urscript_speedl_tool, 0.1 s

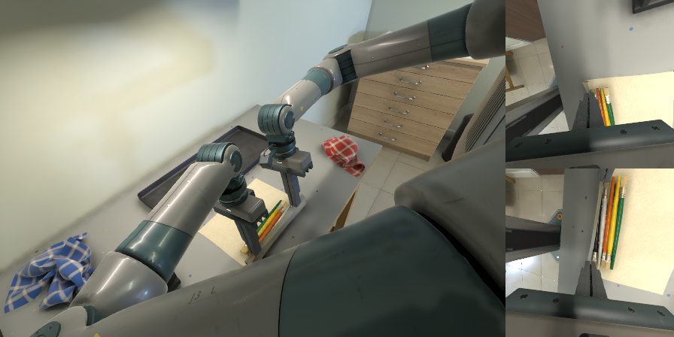R 96 551 458, 22 96 -16, -75 27 60, 2. L -22 550 311, 22 96 -17, -75 28 60, 2. Base. Camera 1378, -3 67 74, 100 5 0

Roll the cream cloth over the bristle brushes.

speedl(in_tool([0.003, 0.050, -0.011, 0.27, 0.00, 0.00]), a=5) # right
rq_move(255) # right
speedl(in_tool([0.004, 0.048, -0.007, 0.28, 0.00, 0.00]), a=5) # left
rq_move(255) # left
set_base([0.000, 0.000, 0.00])
